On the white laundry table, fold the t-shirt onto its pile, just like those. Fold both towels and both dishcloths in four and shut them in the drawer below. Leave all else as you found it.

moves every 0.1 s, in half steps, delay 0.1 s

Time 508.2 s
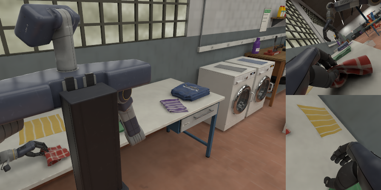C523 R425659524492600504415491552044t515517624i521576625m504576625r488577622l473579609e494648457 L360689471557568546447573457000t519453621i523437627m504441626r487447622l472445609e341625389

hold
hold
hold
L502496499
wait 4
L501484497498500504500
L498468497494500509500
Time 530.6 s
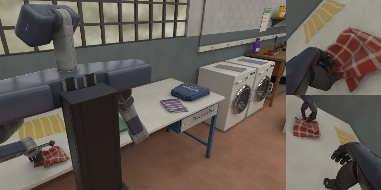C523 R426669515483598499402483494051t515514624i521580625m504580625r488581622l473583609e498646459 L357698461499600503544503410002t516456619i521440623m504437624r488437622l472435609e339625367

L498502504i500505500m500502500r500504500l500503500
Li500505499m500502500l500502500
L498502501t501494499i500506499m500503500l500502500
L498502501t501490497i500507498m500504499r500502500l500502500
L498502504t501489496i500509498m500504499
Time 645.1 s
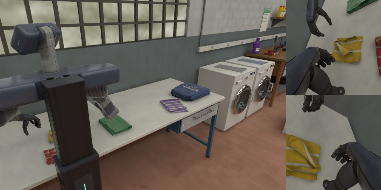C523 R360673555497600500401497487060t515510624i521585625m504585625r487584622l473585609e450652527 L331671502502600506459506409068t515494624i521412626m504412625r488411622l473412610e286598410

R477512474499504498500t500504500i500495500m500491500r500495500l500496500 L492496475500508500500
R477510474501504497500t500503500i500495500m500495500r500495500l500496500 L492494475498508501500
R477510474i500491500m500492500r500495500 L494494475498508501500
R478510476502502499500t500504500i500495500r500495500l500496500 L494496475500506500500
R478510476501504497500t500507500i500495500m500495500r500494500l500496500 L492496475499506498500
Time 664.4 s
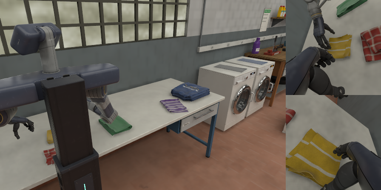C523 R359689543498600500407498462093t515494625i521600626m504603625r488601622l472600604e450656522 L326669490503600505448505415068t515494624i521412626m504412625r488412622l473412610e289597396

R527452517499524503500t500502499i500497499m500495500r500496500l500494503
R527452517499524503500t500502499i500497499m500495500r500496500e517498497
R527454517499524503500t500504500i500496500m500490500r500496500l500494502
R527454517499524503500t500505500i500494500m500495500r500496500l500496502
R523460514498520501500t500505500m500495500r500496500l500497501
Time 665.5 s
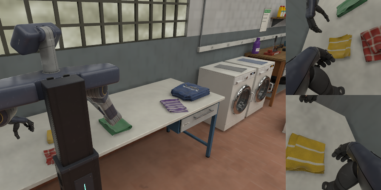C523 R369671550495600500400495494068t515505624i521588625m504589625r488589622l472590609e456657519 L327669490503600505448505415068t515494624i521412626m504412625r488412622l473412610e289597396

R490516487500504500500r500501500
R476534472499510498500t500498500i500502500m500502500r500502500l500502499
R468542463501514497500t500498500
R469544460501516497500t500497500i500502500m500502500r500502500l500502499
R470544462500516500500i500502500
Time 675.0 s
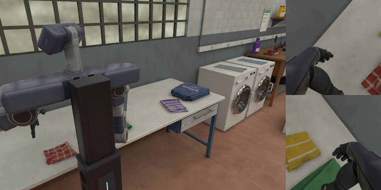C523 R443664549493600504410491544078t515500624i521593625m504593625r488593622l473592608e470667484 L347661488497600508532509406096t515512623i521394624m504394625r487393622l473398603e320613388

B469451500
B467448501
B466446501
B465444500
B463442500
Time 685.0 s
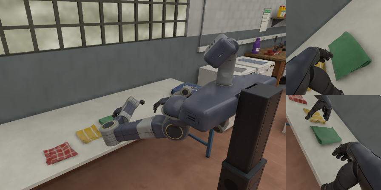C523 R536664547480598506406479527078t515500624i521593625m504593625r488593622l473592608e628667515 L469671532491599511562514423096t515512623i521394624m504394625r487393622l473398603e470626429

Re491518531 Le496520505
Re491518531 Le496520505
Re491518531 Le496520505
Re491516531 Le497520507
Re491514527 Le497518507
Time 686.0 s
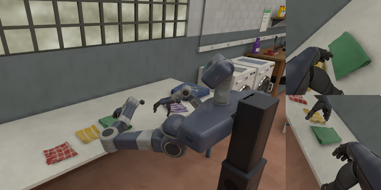C523 R536664547480598506406479527078t515500624i521593625m504593625r488593622l473592608e624675529 L469671532491599511562514423096t515512623i521394624m504394625r487393622l473398603e467636431

hold
hold
hold
L500518504496500498500
L500536512494500494500
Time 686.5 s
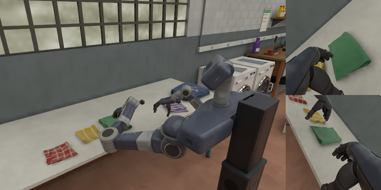C523 R536664547480598506406479527078t515500624i521593625m504593625r488593622l473592608e623676529 L469672532492599511562514423096t515512623i521394624m504394625r487393622l473398603e467637431

L500544516494500494500
L500542516492500495500
L500540516492500495500
L502540515494500494500
L501540513494500494500
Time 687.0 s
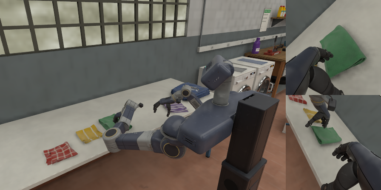C523 R536664547480598506406479527078t515500624i521593625m504593625r488593622l473592608e623676529 L469684537497600503562504422096t515512623i521394624m504394625r487393622l473398603e470641436

L499538514495500496500
L501528509496498498500e508504516
L501518502
L501512497
L501512497
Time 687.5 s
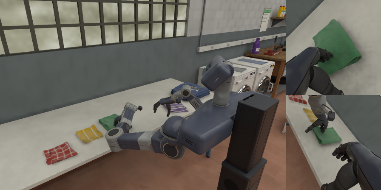C523 R536664547480598506406479527078t515500624i521593625m504593625r488593622l473592608e623676530 L469692539500600500563499422096t515512623i521394624m504394625r487393622l473398603e472643440

R501500497 L501512497
L502512499
L502512499
L502512499
L501508497
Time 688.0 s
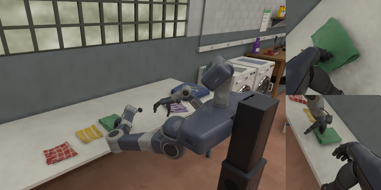C523 R536664547480598506406479527078t515500624i521593625m504593625r488593622l473592608e623676530 L469695539500600500563500422096t515512623i521394624m504393625r487393622l473398603e473645440

hold
Lr500501499
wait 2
L502504499
L502506496
L511506487
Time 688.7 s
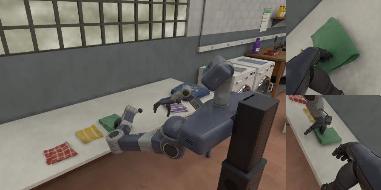C523 R536664547480598506406479527078t515500624i521593625m504593625r488593622l473592608e623676530 L469696539500600500563501422096t515512623i521394624m504394625r487393621l473398603e473646440

L519504477r500500501
L520504471i500501500
L522504470m500503501e494502483
L522504470i500502500e494502483
L522504470i500503501m500504501e495504484
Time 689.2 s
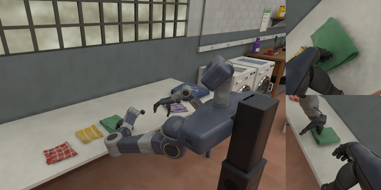C523 R536664547480598506406479527078t515500624i521593625m504593625r488593622l473592608e623676530 L473696534499600501563501422096t515512623i521393623m504391625r487393622l473398603e472647436

L522504470i500505502m500504501e495504484
L520506471500500500500t500499501i499508503m500507501r501503500l499499500
L518510475506500506500i499510503m500507501
L515516479514500512500t500497501i500506502m500507500r500504500l500501500
L515518482518500515500i500501500m500504500r500502500
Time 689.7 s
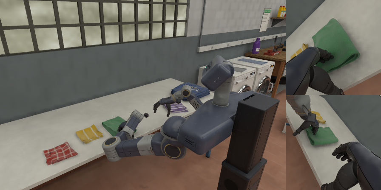C523 R536664547480598506406479527078t515500624i521593625m504593625r488593622l473592608e623676530 L478697528495600506563508422096t515511623i521399626m504396625r488396622l472397603e470649430

L515520482519500516500t500497501i500501500m500504500r500503500
L513520483519500516500t500495501m500501500r500506500l500504503
L513518483521500515500t500497500i500503500m500504500r500503500l500502502
L511518484518500515500t500495501i500505501m500503500r500505500l500504503e511532472
L511516487518500515500t500499500m500504501r500502500l500499499e513528476
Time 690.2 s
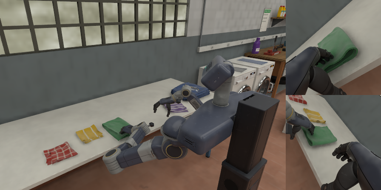C523 R536664547480598506406479527078t515500624i521593625m504593625r488593622l473592608e623676530 L480700525479594526559533427092t515505625i521398625m504398625r488400622l472401605e472659421

L511514487518500515500t500496501m500503501r500505500l500503501e515532475
L511514487518500515500t500490502i500508502m500504501l500502501e518534475
L511516487518500515500t500499499i500505500m500505500r500502500l500501501e520534476
L509514488518500515500t500503499i500501500m500501500r500502500l500501501e520530479
L506510491512500509500t500492500i500507501m500504500
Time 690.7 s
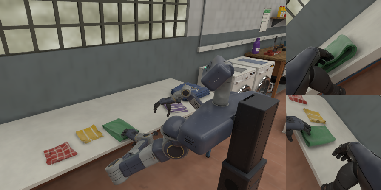C523 R536664547480598506406479527078t515500624i521593625m504593625r488593622l473592608e623676530 L482703522466584543552555435083t515499626i521401625m504401625r488403621l472403606e477667414

Lt500502499i500504500r499500500l501500500
Lt500494500i500506501m500503500r500503500l500502501
Lt500506499i500502500m500503500r500500501l500499500
L501504497t500503499i500504500m500504500r500501500l500501500
L503508493506500506500t500499500i500504501m500502501r500504500l500502501
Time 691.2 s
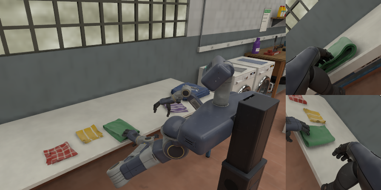C523 R536664547480598506406479527078t515500624i521593625m504593625r488593622l473592608e623676530 L483703522463581546551559437081t515498625i521402625m504402625r488404622l472405607e478670412

L505510490514500512500t500499499i500505500m500504500r500503500l499500500
L507510489518500515500t500496500i500505501m500502500r500505500l499501500
L508512490518500515500t500490501i500509501m500504500
L508512490518498515500t500500501i500505500m500505500r500502500l500499500
L508512490518500515500t500494500i500505501m500502500r500503500l500498499e513512499
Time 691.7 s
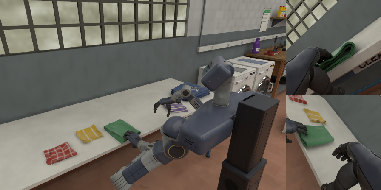C523 R536664547480598506406479527078t515500624i521593625m504593625r488593622l473592608e623676530 L484705521454568557542573447072t515492625i521406625m504405625r488407621l473411609e482675408

L507512489521500515500t500503499i500503500m500503500e510510501
L507510489522500517500t500501499i500506500m500505500r500505500l500501500
L509510488523500519500t500502499i500505500
L510508489522500517500i500506500m500505500
L506506494513500511500t500497500i500503500m500501500r500505501l499499499
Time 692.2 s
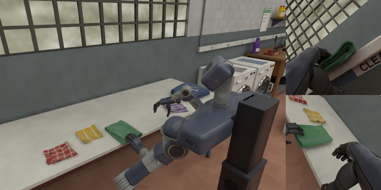C523 R536664547480598506406479527078t515500624i521593625m504593625r488593622l473592608e623676530 L485706519445547569529588464070t515494624i521408625m504408625r488410621l474414610e486678409

Lt500491500i500507500m500503500l499499499
L501502497t500500501i500504500m500503500r500501500l499496499
Lt500503500m500504500l499496499
Li500504501m500504500r500501500l499496499
Lm500505500l500498499
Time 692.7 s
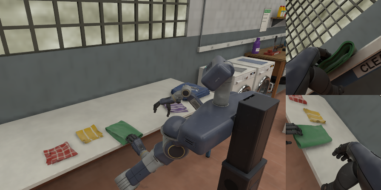C523 R536664547480598506406479527078t515500624i521593625m504593625r488593622l473592608e623676530 L486706518443542571526591467067t515492625i521410625m504410625r488411621l473412610e487679410

Li500505501
Li500505500m500505500r500502500
Li500505500m500505500l499496499
Lt500498500i500503500r500503500l499497499
L501502497500500500500t500497500i500501500m500501500r500505500l499501499
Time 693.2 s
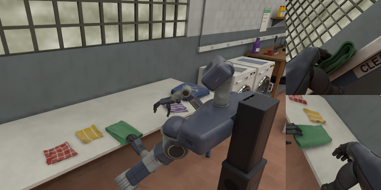C523 R536664547480598506406479527078t515500624i521593625m504593625r488593622l473592608e623676530 L486706518443542571526591467067t515493624i521412625m504412626r488412622l473412610e487679410

L501500497501500502500t501491500i500504500m500502499
L501498497501500502500t500495500m500505500r500505500l500503500
L501496497503500501500t500496500i500506500m500507500r500505500l500504500
L501496497503500501500t500498500m500505500r500505500l500505500
L501496497502500503500t500496500i500506500m500506500r500505500l500505500
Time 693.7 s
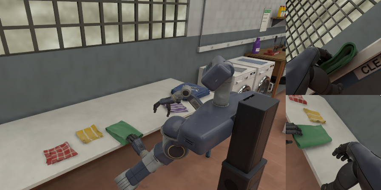C523 R536664547480598506406479527078t515500624i521593625m504593625r488593622l473592608e623676530 L486705518443540572525592469057t515486624i521414625m504415626r488416622l473417609e487679410

L499496498i500510500r500505500l500504500
L499496498503498501500t500497500i500506500m500507500r500505500l500504500
L501496497504498502500t500497500i500505500r500505500l500504500
L501498497504500502500t500497500i500505500m500506500r500505500l500504500
L501496497504500502500t500497500i500505500m500506500r500505500l500503500
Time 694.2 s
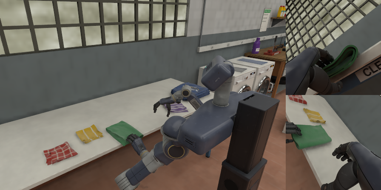C523 R536664547480598506406479527078t515500624i521593625m504593625r488593622l473592608e623676530 L486704518442537572523593471046t515482624i521421626m504421626r488422622l472424609e487680410

L501496497504500502500t500497500i500506500m500506500r500506500l500504500
L501496497504500502500t500496500i500506500m500506499r500506500
L502498499504500502500i500506500m500507499r500506500l500504500
L502498499504500502500t500496500i500507499m500506499r500506500l500503500
L499496498502500503500t500496500i500507500m500506500r500506500l500504500
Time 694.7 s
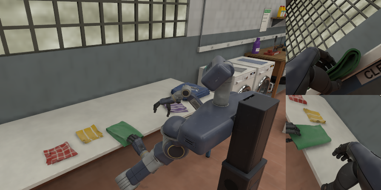C523 R536664547480598506406479527078t515500624i521593625m504593625r488593622l473592608e623676530 L486703518441533574521595475034t515477624i521428626m504429626r488430622l472430609e487680410

L501496497t500496500i500506500m500506500r500506499l500504500
L501496497t499496500i500506500m500506500r500506499l500505500
L500498496t499496500i500508499m500506499r500505499l500505500
L500498496t500496500i500508499m500507499r500505500l500505500
L501496497t500495500i500508499r500505500l500504500
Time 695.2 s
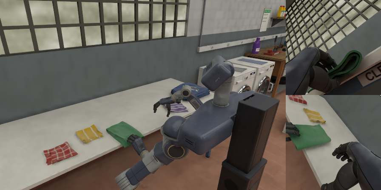C523 R536664547480598506406479527078t515500624i521593625m504593625r488593622l473592608e623676530 L487701517441531574519595475022t515472625i521435626m504435626r487437622l472437609e487679410

L501496497t500495500i500507500m500506500r500505500l500504500
L501498497t500494499i500507499m500506499r500506500l500505500
L501498497t501493499i500509499m500507499r500506500l500505500
L501498497t501492499i500509499m500508499r500507499l500506500
Lt501498500i500504499r500507499l501506500
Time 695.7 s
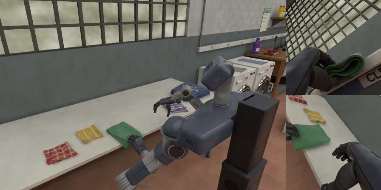C523 R536664547480598506406479527078t515500624i521593625m504593625r488593622l473592608e623676530 L487700517441531574519595475013t514469625i522441627m503441626r487444623l472444609e487679410

Lt501498499m501508498r500507499l501506500
Lt501490498i499509498m501504498l500503500
Lt502480494i499513496m501506497r501504499
Lt503473491i498517494m501507496
Lt503474490i498517493m500508496
